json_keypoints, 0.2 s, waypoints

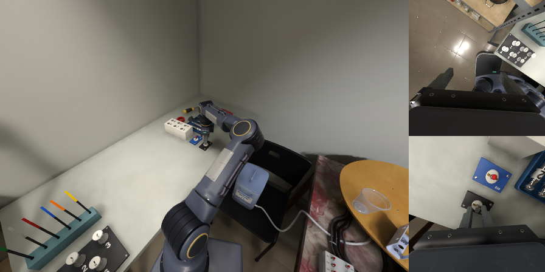R 84 -706 898, 0 1 -100, 6 -100 0, 20. L 374 240 1246, 0 0 -100, 0 -100 0, 110. Base. Head -80 41. Camera -15 -84 1487, 13 -74 -66, -99 -17 0
{"right": {"points": [83.8, -706.9, 1018.4, 82.8, -686.2, 898.5, 85.2, -726.4, 898.3]}, "left": {"points": [373.8, 240.1, 1366.1, 373.7, 175.2, 1246.0, 373.7, 305.2, 1246.1]}, "base": [0.0, 0.0, 0.000], "head": [-1.399, 0.721]}

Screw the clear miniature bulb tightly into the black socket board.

{"right": {"points": [83.6, -706.9, 1018.4, 82.8, -687.8, 898.5, 85.1, -725.0, 898.3]}, "base": [0.0, -0.2, 0.000]}
